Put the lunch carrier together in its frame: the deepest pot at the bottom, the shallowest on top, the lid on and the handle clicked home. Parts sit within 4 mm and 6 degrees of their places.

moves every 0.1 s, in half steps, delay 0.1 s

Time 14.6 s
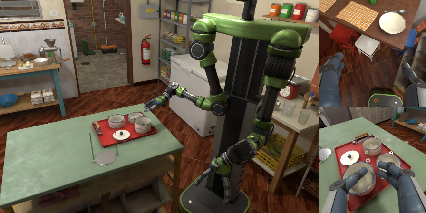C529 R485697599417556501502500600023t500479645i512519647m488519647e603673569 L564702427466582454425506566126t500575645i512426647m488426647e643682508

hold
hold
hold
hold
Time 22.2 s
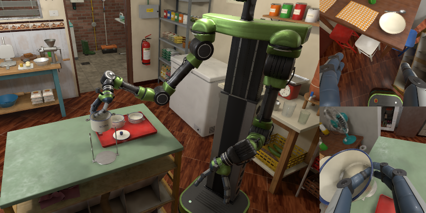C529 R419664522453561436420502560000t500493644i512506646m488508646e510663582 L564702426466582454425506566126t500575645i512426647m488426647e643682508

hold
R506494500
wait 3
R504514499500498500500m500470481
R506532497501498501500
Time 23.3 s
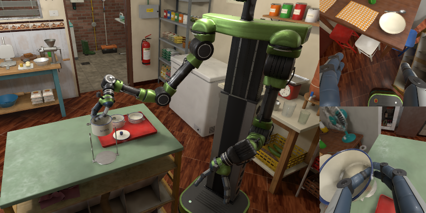C529 R419672521454562436420501560000t500493644i512506646m488507646e512664582 L564702426466582454425506566126t500575645i512426647m488426647e643682508

R504558501
R504540501
R504530501
R504528501
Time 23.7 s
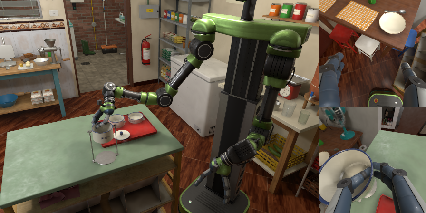C529 R419683521454562436420501560000t500493644i512506646m488507646e514666582 L564702426466582454425506566126t500575645i512426647m488426647e643682508

R503544500
R503562500
R503582500
R506594500
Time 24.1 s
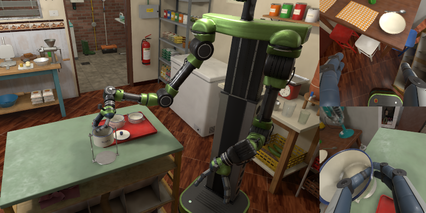C529 R419690521454562436420501560000t500493644i512506646m488507646e515667583 L564702426466582454425506566126t500575645i512426647m488426647e643682508

R504598501
R504596501
R504582501
R504564501
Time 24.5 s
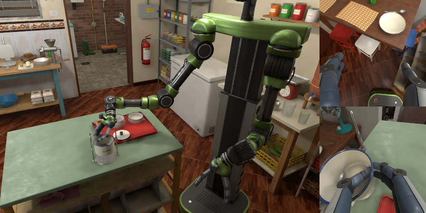C529 R419706521454562436420501560000t500493644i512506646m488507646e516667583 L564702426466582454425506566126t500575645i512426647m488426647e643682508

R504546501
R504532501
R504518501
R503508500
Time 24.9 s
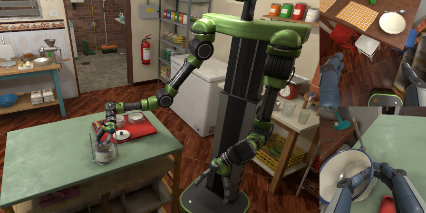C529 R419716521454562436420501560000t500493644i512506646m488507646e515667583 L564702426466582454425506566126t500575645i512426647m488426647e643682508

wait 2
Rt500529481i500476487m500470480
hold
Rt500516492i500488495m500483492
Rt500501500i500499500m500500501
Rt500499500i500501500m500501500
Rt500498500i500503500m500502500
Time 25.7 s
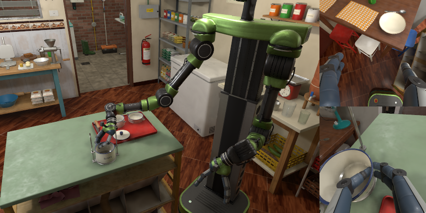C529 R419717521453562436420501560000t500492645i512507646m488509647e515666582 L564702426466582454425506566126t500575645i512426647m488426647e643682508

Rt500497499i500503499m500503499
Rt500492500i500508500m500508500
Rt500489500i500511500m500511499
Rm500508500
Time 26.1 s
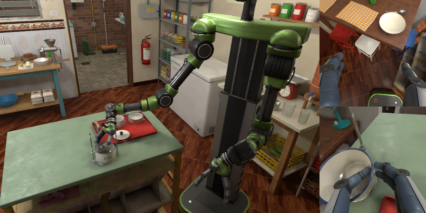C529 R419717521454562436420501560010t500486645i512513646m488514647e515666582 L564702426466582455425506566126t500575645i512426647m488426647e643682508

Rt500495501
hold
R504486504
R509468511
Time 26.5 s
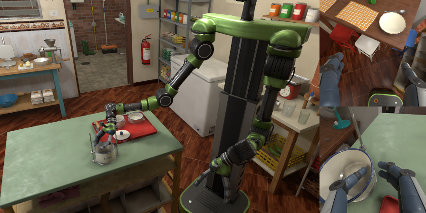C529 R419717521454562436420501560024t500479646i512520646m488520647e515666582 L564702426466582454425506566126t500575645i512426647m488426647e643682508

R514444522
R519426538500502500500
R525430563501512501500
R528456591501524501500
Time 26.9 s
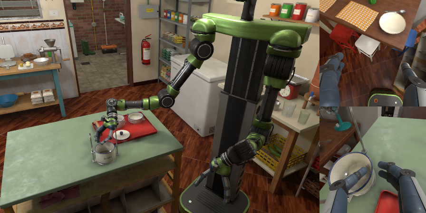C529 R421709525453562437420501560024t500479646i512520646m488520647e518669584 L564702426466582455425506566126t500575645i512426647m488426647e643682508

R532482617501536501500
R530498632501542501500
R529502640501544501500
R528504641500546503500
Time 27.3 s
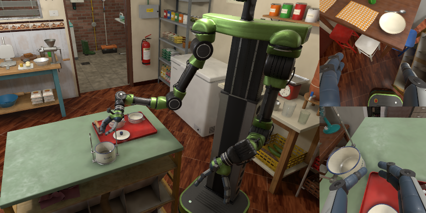C529 R425705544442562448433500575024t500479646i512520646m488520647e531676590 L564702426466582455425506566126t500575645i512426647m488426647e643682508

R529506640499546501500
R529506640499546501500
R529506640500544503500
R529506642501544501500
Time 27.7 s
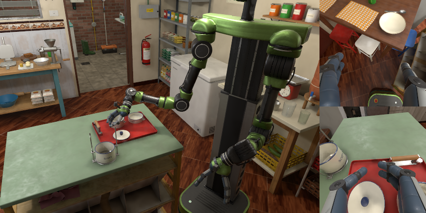C529 R430706571429561466457500590024t500479646i512520646m488520647e547681595 L564702426466582455425506566126t500575645i512426647m488426647e643682508

R529506642501546501500
R528506641500546503500
R526504637500544503500
R526504631500542503500
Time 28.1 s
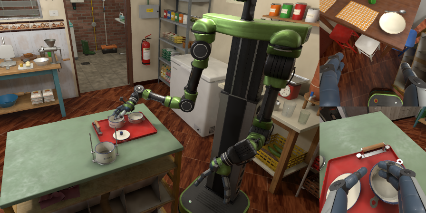C529 R433707591422561483478500598024t500479646i512520646m488520647e555682595 L564702426466582455425506566126t500575645i512426647m488426647e643682507

R524504616500538503500
R520504592500530503500
R514502561500520500500
R508500532
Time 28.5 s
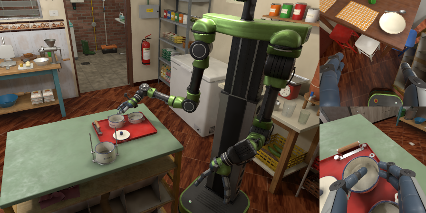C529 R437708610420560498498500600024t500479646i512520646m488520647e560683595 L564702426466582455425506566126t500575645i512426647m488426647e643682507

hold
R501498504501502501500
R501498501
hold
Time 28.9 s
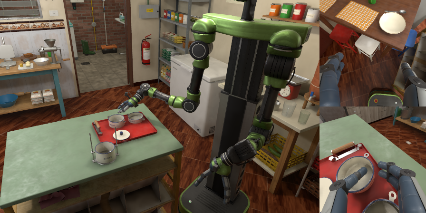C529 R437709613420560501501500600024t500479646i512520646m488520647e561683595 L564702426466582455425506566126t500575645i512426647m488426647e643682507

R501502501
R499518501
R494536500499502501500
R489548500
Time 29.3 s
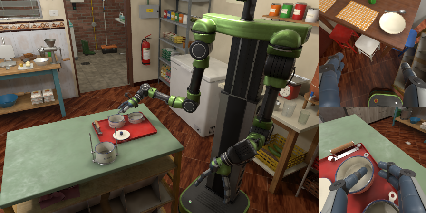C529 R437710613420560501501500600024t500479646i512520646m488520647e561683595 L564702426466582454425506566126t500575645i512426647m488426647e643682507

R486552500
R486550500
R487544502
R492530500
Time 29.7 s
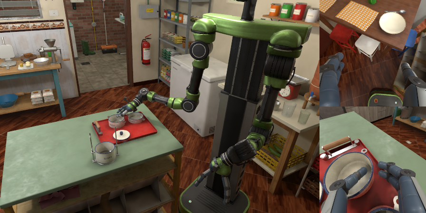C529 R434719613419559502502500600024t500479646i512520646m488520647e559683596 L564702426466582455425506566126t500575645i512426647m488426647e643682507

hold
hold
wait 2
Rt500506500i500496500m500495500
hold
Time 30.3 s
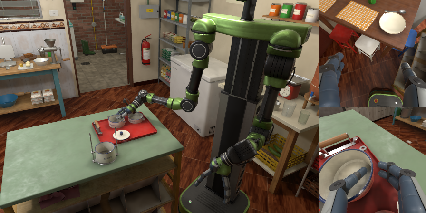C529 R433722613420559502502500600024t500479646i512520646m488520647e558683596 L564702426466582454425506566126t500575645i512426647m488426647e643682507

Rt500506500m500495500
Rt500506500i500496501m500495500
Rt500506500i500496501m500495500
Rt500506500i500495500m500495500
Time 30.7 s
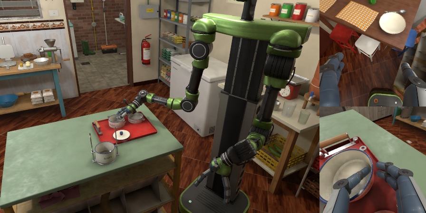C529 R433722613420559502502500600012t500486646i512516646m488514647e558683596 L564702426466582454425506566126t500575645i512426647m488426647e643682507

Rt500506500i500494500m500495500
Rt500501500i500494500m500495500
Ri500494500m500497500
Rt500502499i500497499m500498499
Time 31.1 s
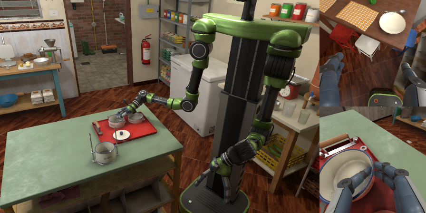C529 R433721613420559502502500600002t500491646i512510647m488510647e558683596 L564702426466582455425506566126t500575645i512426647m488426647e643682507

R503490500t500516492i500491495m500490495
R503474500t500528484i500482490m500480490
R503452500t500535476i500475485m500473485
R501430501t500533477m500472484
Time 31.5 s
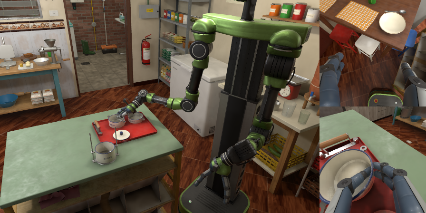C529 R433720613420559502502500600000t500493645i512507646m488509647e558683596 L564702426466582454425506566126t500575645i512426647m488426647e643682507

R501424501
R503428500
R503448500
hold
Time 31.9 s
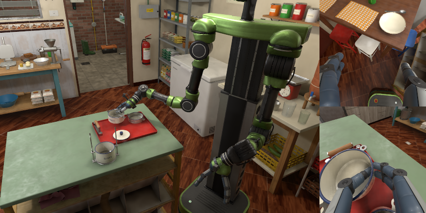C529 R433710613420559502502500600000t500494645i512507646m488509647e558683596 L564702426466582454425506566126t500575645i512426647m488426647e643682507

R501486501
hold
hold
hold
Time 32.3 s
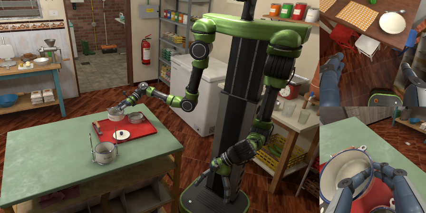C529 R433706613420559502502500600000t500494645i512507646m488509647e558683596 L564702426466582454425506566126t500575645i512426647m488426647e643682507

R496490485500494500500
R485482466497488500500
R471470438497480500500
R459460416496474499500
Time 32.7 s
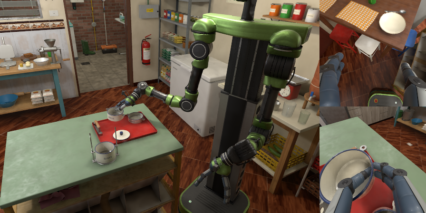C529 R432705610420559499498500600000t500494645i512507646m488509647e556682596 L564702426466582454425506566126t500575645i512426647m488426647e643682507

R452452395497466497500
R449446386497462497500
R451444381496460499500
R457444378496460499500
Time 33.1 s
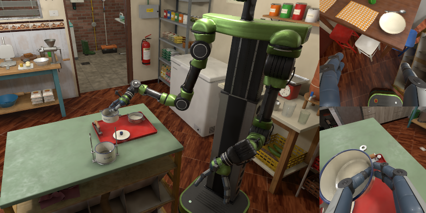C529 R423698593422560483480502598000t500494645i512507646m488509647e547681598 L564702426466582454425506566126t500575645i512426647m488426647e643682507

R464442373496460499500
R471442372497460497500
R478442370497460497500t500531478m500471483
R484442370497460497500
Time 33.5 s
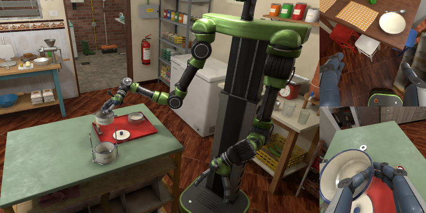C529 R417689571429561465459503591000t500494645i512507646m488509647e534677597 L564702426466582454425506566126t500575645i512426647m488426647e643682507

R492442370499460499500
R501442370500458497500
R508442368500458497500
R515444370500460497500
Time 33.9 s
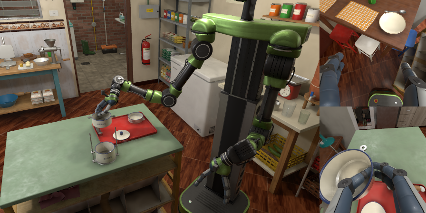C529 R415680549439562450439504579000t500494645i512507646m488509646e523672593 L564702426466582454425506566126t500575645i512426647m488426647e643682508

R519446374500462497500
R519448382499464499500
R518456404500472500500
R513468429500478500500
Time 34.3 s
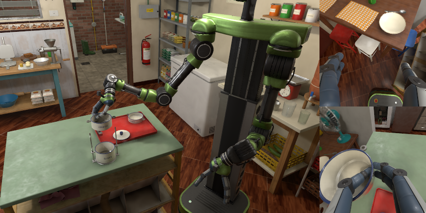C529 R418672529452563439424505565000t500494645i512507646m488509646e514666586 L564702426466582454425506566126t500575645i512426647m488426647e643682508

R511480460
R507488482
R504494496499498499500
hold
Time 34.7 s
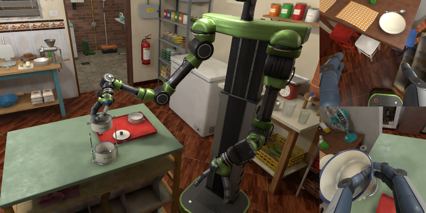C529 R419669521457563435419505559000t500494645i512507646m488509646e510663582 L564702426466582454425506566126t500575645i512426647m488426647e643682508

hold
hold
R506514500
R506532500
R506556500
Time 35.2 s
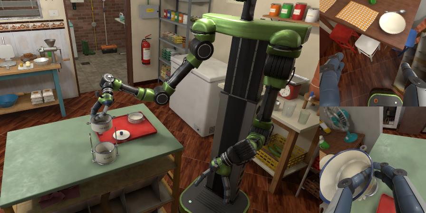C529 R419669521457563435419505559000t500494645i512507646m488509646e510663582 L564702426466582454425506566126t500575645i512426647m488426647e643682508

R503568500i500476487m500471482
R503562500
R503550500
R504534501501500501500
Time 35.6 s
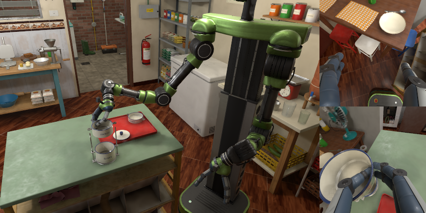C529 R419679521457563435419506559000t500494645i512507646m488509646e512664582 L564702426466582454425506566126t500575645i512426647m488426647e643682508

R504530501
R504534501
R504546501
R503566500
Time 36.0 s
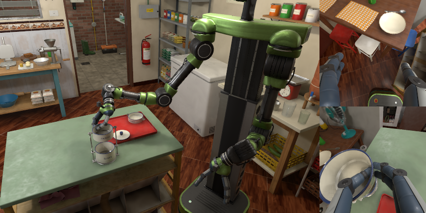C529 R419686521457563435419505559000t500494645i512507646m488508646e513665582 L564702426466582454425506566126t500575645i512426647m488426647e643682508

R503580500
R503576500
R504562501
R504546501
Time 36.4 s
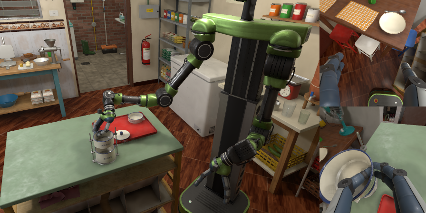C529 R419698521457563435419505559000t500494645i512507646m488509646e514666583 L564702426466582454425506566126t500575645i512426647m488426647e643682508

R504534501
hold
R503508500
hold
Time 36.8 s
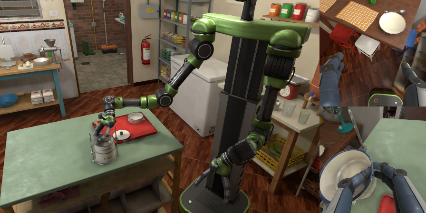C529 R419705521457563435419505559000t500494645i512507646m488509646e514666583 L564702426466582454425506566126t500575645i512426647m488426647e643682508

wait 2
Rt500517491i500488494m500484492
Rt500499500i500499500m500499500
Rt500499500i500501500m500501500
Rt500498500i500502500m500502500
Rt500497500i500504500m500503500
Rt500492500i500508500m500507500
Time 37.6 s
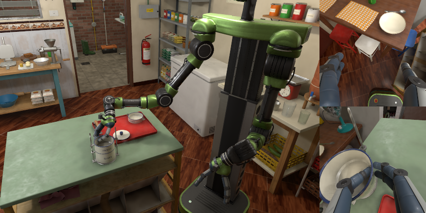C529 R419705521457563435419505559001t500491645i512509646m488511647e514666583 L564702426466582454425506566126t500575645i512426647m488426647e643682508

Rt500492500m500507500
Rm500504500
Rm500501500
hold
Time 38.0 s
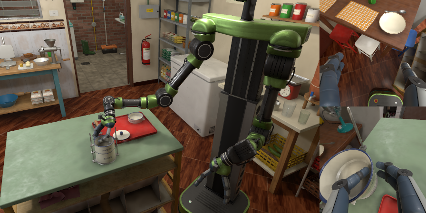C529 R419705521457563435419505559016t500483645i512516646m488517647e514666583 L564702426466582454425506566126t500575645i512426647m488426647e643682508

R504488504
R507470510
R514446520
R519428532500502500500
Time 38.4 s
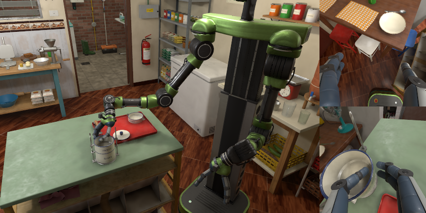C529 R420703522457563435419505559017t500483645i512517646m488517647e515666583 L564702426466582454425506566126t500575645i512426647m488426647e643682508

R531434555500508500500
R541460579500518500500
R554492600501526501500
R558510612500530503500
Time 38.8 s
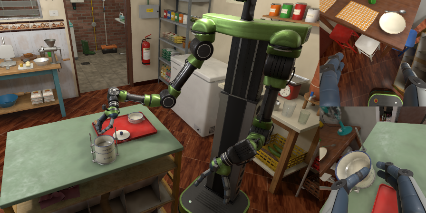C529 R424694531453563438423505563017t500483645i512517646m488517647e520670586 L564702426466582455425506566126t500575645i512426647m488426647e643682508

R561518618500532503500
R560520619500532503500
R561522621500532503500
R561522621500532503500
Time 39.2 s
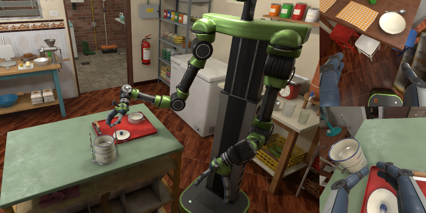C529 R433697551442563448435504576017t500483645i512517646m488517647e537678592 L564702426466582455425506566126t500575645i512426647m488426647e643682508

R561522621500534503500
R560522619501534501500
R558522621501534501500
R558522621501532501500
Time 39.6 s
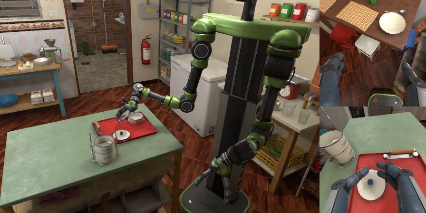C529 R443701571433562460451503587017t500483645i512517646m488517647e554682594 L564702426466582455425506566126t500575645i512426647m488426647e643682507

R560522619501532501500
R560522619501532501500
R560522619501534501500
R558522621501534501500
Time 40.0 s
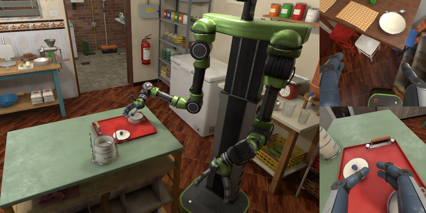C529 R452704591426562473467502594017t500483645i512517646m488517647e566683592 L564702426466582455425506566126t500575645i512426647m488426647e643682507

R558522621501534501500
R558522621501534501500
R557522619501532501500
R555522612501530501500
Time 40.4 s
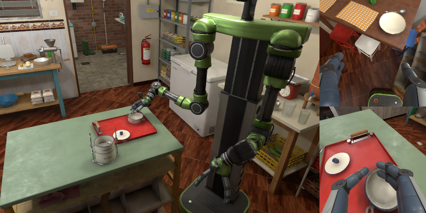C529 R461708611422561488486502599017t500483645i512517646m488517647e573683588 L564702426466582455425506566126t500575645i512426647m488426647e643682507

R548518597503526500500
R537514574503522500500
R523508551
R512504528500508500500
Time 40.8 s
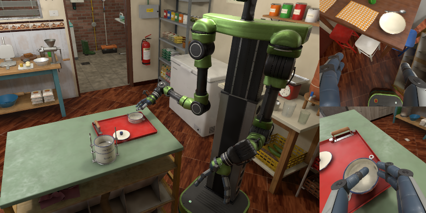C529 R469711627420560499500501600017t500483645i512517646m488517647e575683585 L564702426466582455425506566126t500575645i512426647m488426647e643682507

R506502514500504500500
hold
hold
hold
R497518500
